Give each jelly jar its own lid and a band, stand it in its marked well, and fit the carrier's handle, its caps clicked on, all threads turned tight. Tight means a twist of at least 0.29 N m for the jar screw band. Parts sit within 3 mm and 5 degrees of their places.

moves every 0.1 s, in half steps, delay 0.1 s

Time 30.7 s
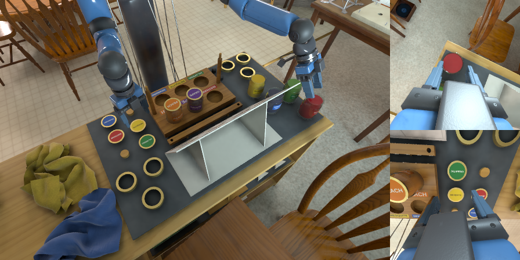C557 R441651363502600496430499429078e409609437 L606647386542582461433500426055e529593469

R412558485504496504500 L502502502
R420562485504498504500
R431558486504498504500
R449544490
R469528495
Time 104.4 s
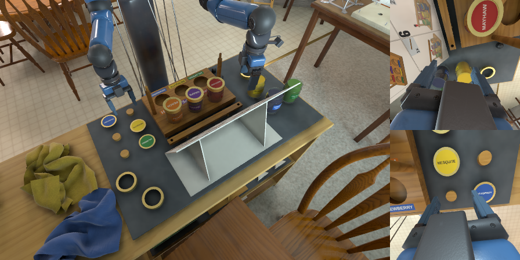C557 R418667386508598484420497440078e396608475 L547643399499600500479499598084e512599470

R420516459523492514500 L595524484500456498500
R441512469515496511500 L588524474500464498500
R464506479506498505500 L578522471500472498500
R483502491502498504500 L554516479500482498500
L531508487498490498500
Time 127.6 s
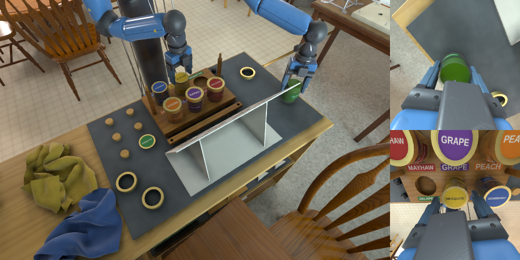C557 R479651414500600500426500433078e410610449 L596664406496598480403500523068e541586468

R500488498 L500498500500500500490
R501480492
R508482471500500498500 L500486500
R509486445 L496474502
R501484422496498494500 L483474508
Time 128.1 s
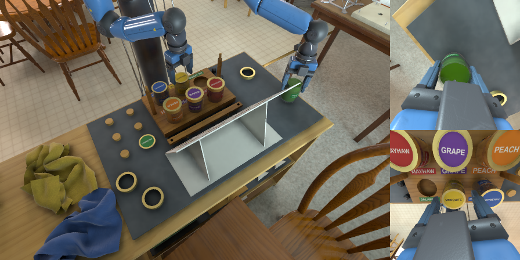C557 R481647410501600500426501433078e412610447 L596663406495598480403500523068e540586469

R488480409493498491500 L463478517
R468478408491500489500 L438484531
R449476416489500489500 L419488541
R435476423489500493500 L408492546
R428484428490500497500 L408492546
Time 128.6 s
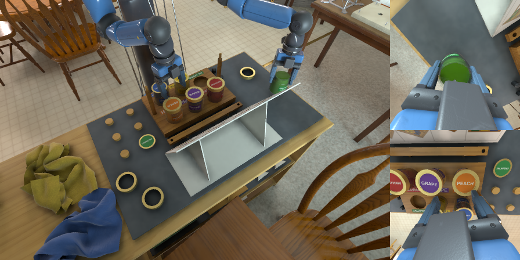C557 R473642385509599493426502432078e413609442 L581659414496598480403501523068e527598478

R428502430494498501500 L408492546
R430520430498498504500 L410492546
R436540431501500508500 L408492546
R444556437505500512500 L408490546
R455568444509500511500 L407488544
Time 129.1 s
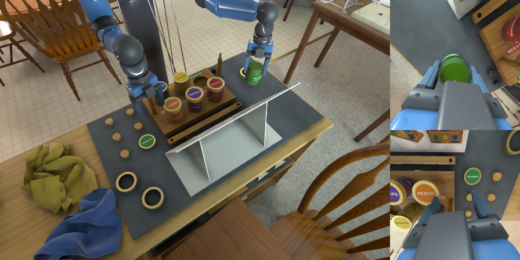C557 R454647366507599492427499431078e411609438 L555657427496598480403501523068e506609496

R465576449509500509500 L407488542
R476580454509498507500 L405488540
R485574461506498505500 L405488536
R492556473 L402488528
R497534484 L401488517
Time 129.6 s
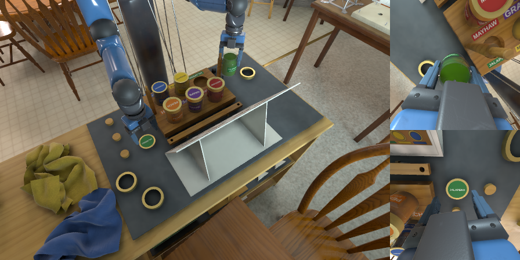C557 R447666354500600500428500431078e414606426 L532654437496598480403501523068e490610514

R497516494 L400492501
L404496482
L418500459
L437504441
L461506445
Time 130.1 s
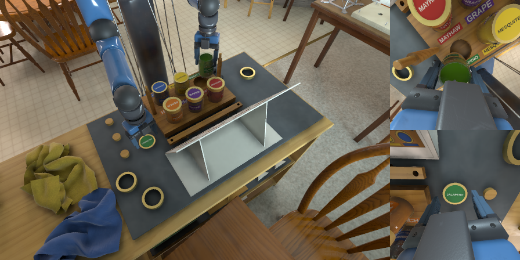C557 R446670352500600500428500431078e414605425 L506653436496598480403501523068e490609524

L481504462
R500500500 L492500481
hold
hold
hold
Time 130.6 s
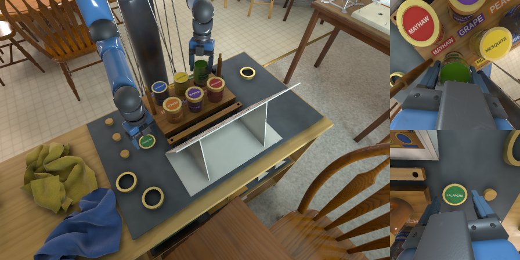C557 R446671351500600500428500431078e414605424 L500654427495598480403500523068e492610517

hold
R500508500 L500510500
R500514500 L500522500
R500516500 L500524500
R500514502 L500522500
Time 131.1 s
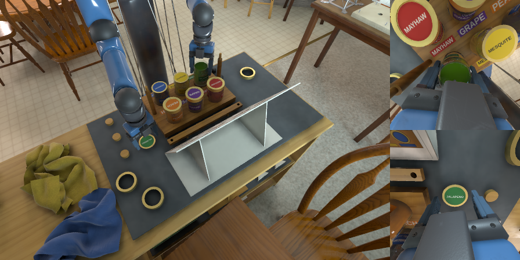C557 R446673351500600500428500431078e414605424 L500658427495598480403500523068e492610517

R500510502 L500518502
R498508500500500500483 L500512502500500500515
R498504500
L498500500
hold
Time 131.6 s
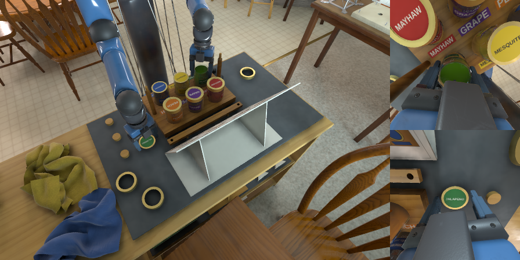C557 R446675352500600500428500431066e414605424 L500661427495598480403500523068e492610518

hold
L500500500
R500500500500500500496
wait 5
R500498500 L500498500
R500486500 L500488502
R504474500 L500474502
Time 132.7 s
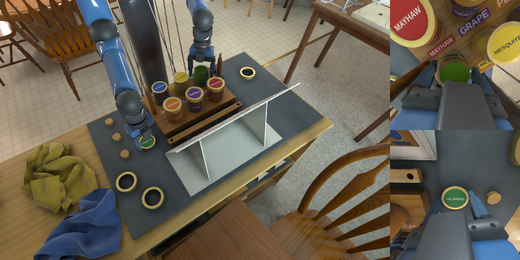C557 R446675352500600500428500431064e414605424 L500661427495598480403500523083e492610518

R522466500 L501460506
R542460500 L503452508500498500500
R566454502500500498500 L504462518500494500500
R585450507498500498500 L507476532502488502500
R593450512496498498500 L519490555506476503500
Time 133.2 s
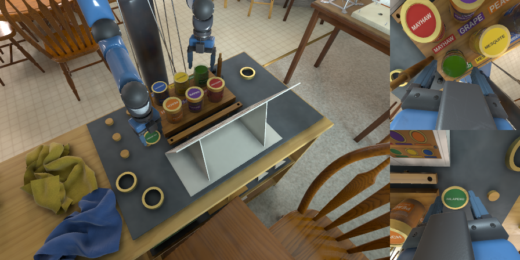C557 R453667352500600500428500431064e418604422 L500652428496598480402500521083e492610519

R592450520498498496500 L532500573508464505500
R587450533498498496500 L552510568509454507500
R582452543497498494500 L569520552509446507500
R573458558 L583528533510440505500
R562462571500498496500 L592532516512434505500
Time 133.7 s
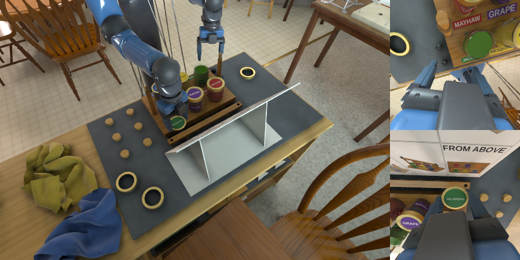C557 R480651359503600496429500430064e427601422 L512652445496599485402494483083e486609528

R549472584 L595534504514432505500
R538480595502498500500 L594536500512434503500
R529486600504498502500 L594536496510438499500
R521494605504498502500 L592538494510442499500
R517500605504498502500 L588536494510450499500
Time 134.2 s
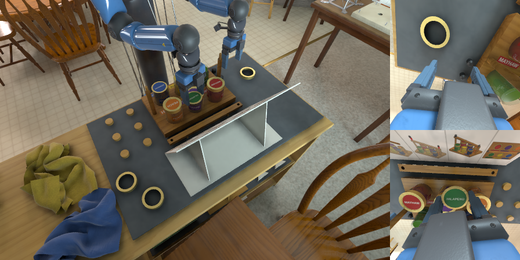C557 R494644383504600496430501429064e429604432 L538662447498600495430495428083e490611513

R515506603504498504500 L580532495508460497500
R515512603504498504500 L558524495504474498500
R513514603504498504500 L536516497502486498500
R511514599502498504500 L518506498
R510516591
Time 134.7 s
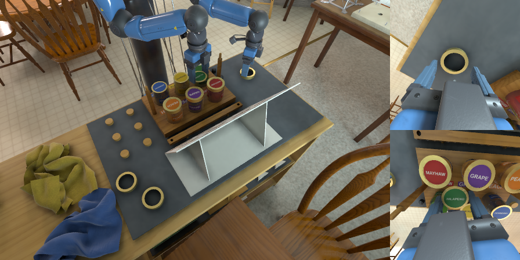C557 R499646412501600499431500427064e426607442 L556670446499600500458500409083e500610503

R506514568
R503508540502500500500
R502504518
hold
hold
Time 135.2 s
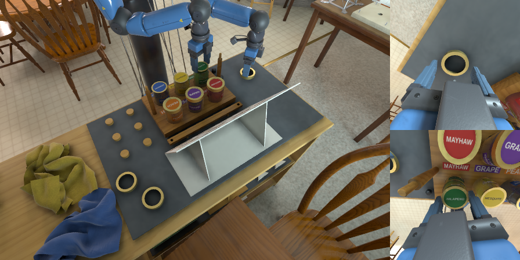C557 R500649428500600500432500427064e425608447 L557670446500600500458500409083e500610502

hold
R500502500 L498510500
R500506500 L498520500
R500506500 L500524500
R500506500 L500522500
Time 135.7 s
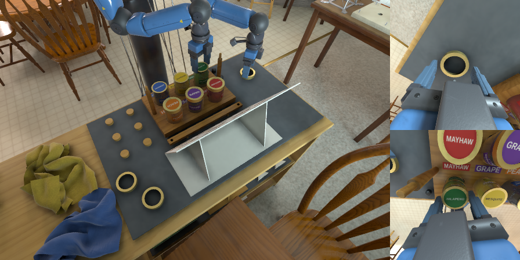C557 R500650428500600500432500427064e425608447 L557673446500600500458500409083e500610502

R500506500 L500516500
R500504500500500500514 L500510500500500500460
L500504500500500500460
L500500500500500500460
hold
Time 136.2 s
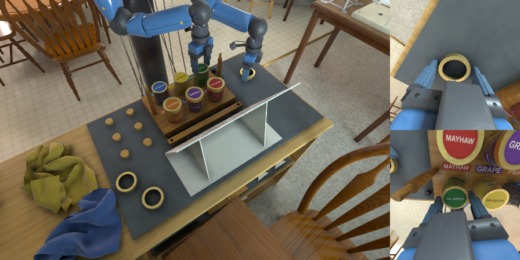C557 R500651428500600500432500427071e424608447 L557677446500600500458500409083e501610502

hold
L500500500500500500460
L500500500500500500490
L500500500500500500490
L500500500500500500490
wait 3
R500498500500500500506 L500498500
R500488496 L500486500
R497478490 L498474496498498500500
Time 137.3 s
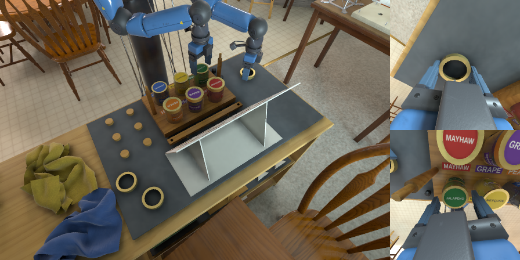C557 R500651428500600500432500427078e424608447 L557677446500600501458500409071e501610502

R493478470 L492464481498492500500
R490482449 L483458461500484500500
R483486423498502498500 L475448440500474498500
R478488404 L467440425498464498500
R473492396496502498500 L459440421496458500500
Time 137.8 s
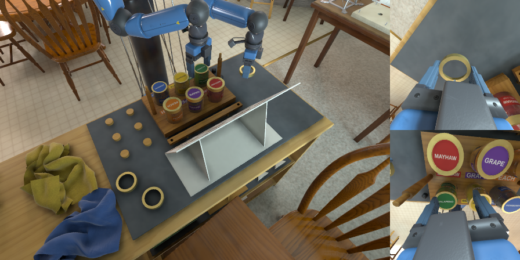C557 R498646416501600500431500427084e425607444 L553666438501600500469500405071e502610499

R469494396496502496500 L455442422494454501500
R467496400496504496500 L449444422494448501500
R465498401496504496500 L442448427494446503500
R461500401494502497500 L430454434496444502500
R456502403494504497500 L419462443496442504500
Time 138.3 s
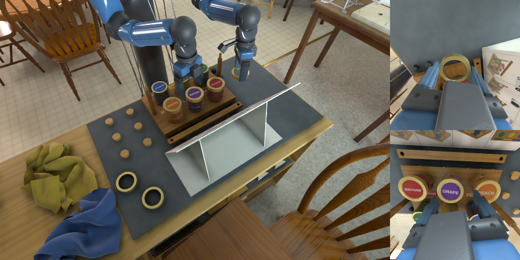C557 R489644388504600497429501429084e425606435 L540650416502600496515496401071e504608489

R452504406 L406474460499442506500
R448508408496504496500 L398486477501442506500
R446512410494504497500 L393496493502444504500
R442518415494504497500 L392502507502446504500
R441522417494504497500 L395508517502450504500
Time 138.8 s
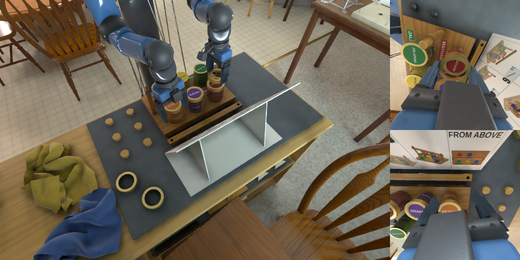C557 R477646364507600493427500431084e422605427 L516644406501600496561496421071e498607484

R439526417494504497500 L398512523504454504500
R439530419 L400514527504460502500
R439532421496502496500 L410512524502468502500
R437534423496504496500 L433510520502478502500
R437536423496504496500 L459506514502488502500
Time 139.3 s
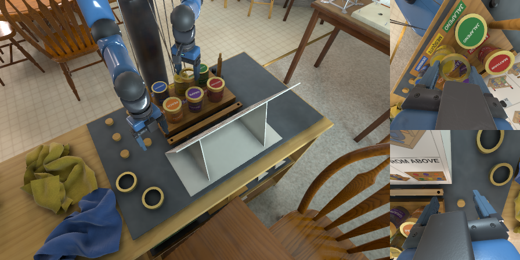C557 R458654338510599489425500434084e418602417 L485647413501600499590499457071e492609490

R439540425496502496500 L480502506500494502500
R440540427496502498500
R442540429496502498500
R446536434496502498500
R460526453
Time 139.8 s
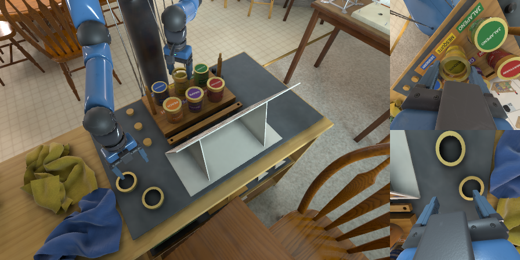C557 R442664320513598486424501435084e414595403 L479648414500600500593500462071e491609491

R476516472498502500500 L500500502
R489508487
hold
hold
hold
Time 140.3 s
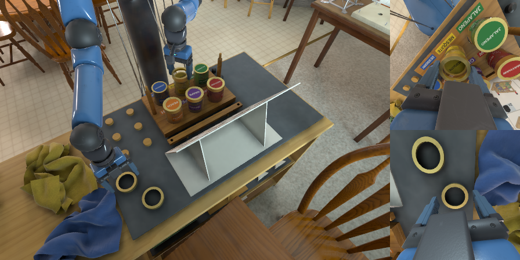C557 R434670310513598484423500436084e412589395 L479648414500600500593500462071e491609491

R502510500 L500506500
R502522500 L500512498
R502524500 L500514500
R504520498 L500514500
R502516500 L500510500
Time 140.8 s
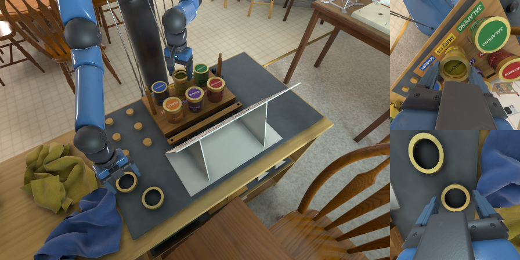C557 R434674310513598484423500436084e413588393 L479650414500600500593500462071e491609491

R500512502 L500506500
R500504500
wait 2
R500500500500500500460
R500500500500500500460
R500500500500500500460
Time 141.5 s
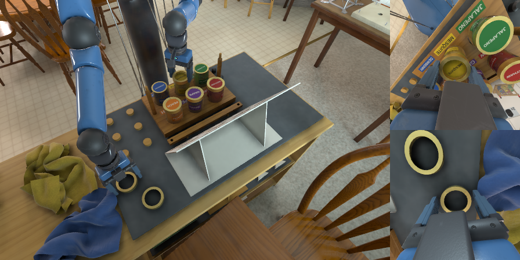C557 R434676310513598484423500436084e413586391 L479651414499600500593500462071e491609492

hold
R500500500500500500460
R500500502500500500490
R500500500500500500490
R498500500500500500490
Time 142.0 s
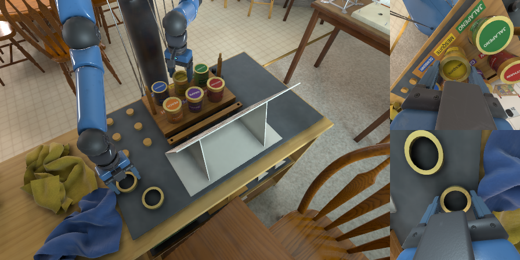C557 R434676310513598484423500436071e413586391 L479651414499600500593500462071e491609492

hold
hold
hold
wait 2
L500504500500510498500
L500506500500524498500
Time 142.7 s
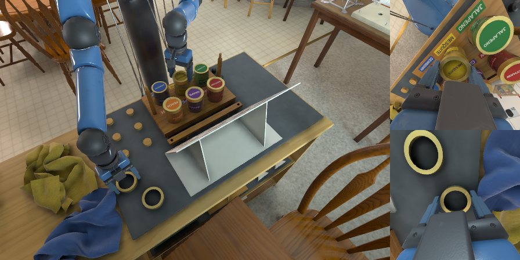C557 R434676310513598484423500436071e413586391 L479651414500600500592500461071e491609492

L500508500500544500500
L500508500500564500500
L500508500500584500500
L498508500500600500500
L498508500500604500500
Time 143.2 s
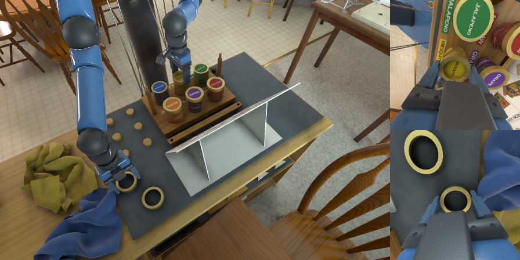C557 R434676310513598484423500436071e413586391 L479652414500600500555500416071e491609492

L500508500500606500500
L500508500500606500500
L500508500500604500500
L500508500500604500500
L500508500500606500500
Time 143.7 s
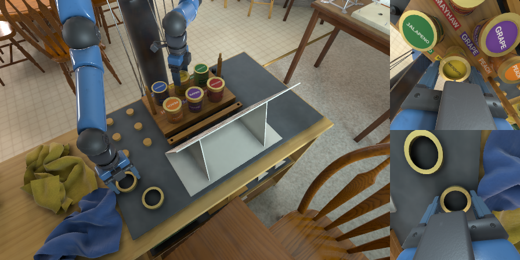C557 R434676310513598484423500436071e413586391 L479652414500600500468500405071e491609492

L498508500500606500500
L498508500500604500500
L500508500500604502500
L498508500500606502500
L498508500500606500500
